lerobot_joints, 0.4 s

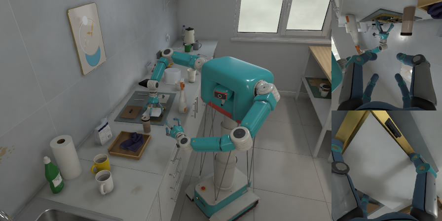R joints 44 90 -70 112 87 -51 -13, 379 -429 883, 13 15 -98, 69 69 20, 126, tips 0 -97 106, 66 0 123, 0 98 106, -73 0 121. L joints 63 31 -76 73 -2 48 22, 462 -50 1015, -18 -98 0, 70 -13 -71, 60, tips 0 37 123, 37 0 123, 0 -37 123, -37 0 123. Torso joints 497. Base. Camera 1083 966 1852, -43 -74 -53, -85 53 -5
{"right_j1.pos": 44.3, "right_j2.pos": 90.2, "right_j3.pos": -69.9, "right_j4.pos": 112.2, "right_j5.pos": 86.7, "right_j6.pos": -50.6, "right_j7.pos": -12.6, "right_grip.pos": 100, "right_thumb_x.pos": 0.0, "right_thumb_y.pos": -97.2, "right_thumb_z.pos": 105.9, "right_index_x.pos": 66.4, "right_index_y.pos": 0.0, "right_index_z.pos": 123.1, "right_middle_x.pos": 0.0, "right_middle_y.pos": 98.5, "right_middle_z.pos": 106.3, "right_ring_x.pos": -72.6, "right_ring_y.pos": 0.0, "right_ring_z.pos": 121.3, "left_j1.pos": 62.6, "left_j2.pos": 31.3, "left_j3.pos": -76.3, "left_j4.pos": 72.8, "left_j5.pos": -2.1, "left_j6.pos": 48.0, "left_j7.pos": 22.3, "left_grip.pos": 48, "left_thumb_x.pos": 0.0, "left_thumb_y.pos": 36.8, "left_thumb_z.pos": 122.9, "left_index_x.pos": 36.6, "left_index_y.pos": 0.0, "left_index_z.pos": 123.2, "left_middle_x.pos": 0.0, "left_middle_y.pos": -36.7, "left_middle_z.pos": 123.0, "left_ring_x.pos": -36.5, "left_ring_y.pos": 0.0, "left_ring_z.pos": 123.3, "t1.pos": 496.9, "forward.pos": 0.0, "left.pos": 0.0, "turn_left.pos": 0.0}

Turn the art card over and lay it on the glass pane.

{"right_j1.pos": 43.4, "right_j2.pos": 91.5, "right_j3.pos": -70.1, "right_j4.pos": 112.9, "right_j5.pos": 86.7, "right_j6.pos": -49.4, "right_j7.pos": -13.4, "right_grip.pos": 100, "right_thumb_x.pos": 0.0, "right_thumb_y.pos": -98.1, "right_thumb_z.pos": 105.0, "right_index_x.pos": 55.3, "right_index_y.pos": 0.0, "right_index_z.pos": 125.4, "right_middle_x.pos": 0.0, "right_middle_y.pos": 98.4, "right_middle_z.pos": 106.4, "right_ring_x.pos": -63.8, "right_ring_y.pos": 0.0, "right_ring_z.pos": 124.1, "left_j1.pos": 62.6, "left_j2.pos": 31.3, "left_j3.pos": -76.3, "left_j4.pos": 72.8, "left_j5.pos": -2.1, "left_j6.pos": 47.9, "left_j7.pos": 22.3, "left_grip.pos": 48, "left_thumb_x.pos": 0.0, "left_thumb_y.pos": 36.9, "left_thumb_z.pos": 122.7, "left_index_x.pos": 36.8, "left_index_y.pos": 0.0, "left_index_z.pos": 122.9, "left_middle_x.pos": 0.0, "left_middle_y.pos": -37.1, "left_middle_z.pos": 123.0, "left_ring_x.pos": -37.0, "left_ring_y.pos": 0.0, "left_ring_z.pos": 122.9, "t1.pos": 496.9, "forward.pos": -0.1, "left.pos": 0.0, "turn_left.pos": 0.0}
